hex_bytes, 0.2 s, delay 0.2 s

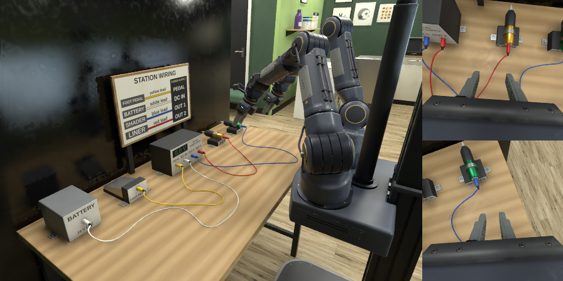R 295 424 1391, -31 88 36, 76 0 65, 24. L 122 415 1189, -38 89 26, 56 0 83, 50. Base. Camera 1398, 0 39 92, 100 1 0

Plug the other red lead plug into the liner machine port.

done
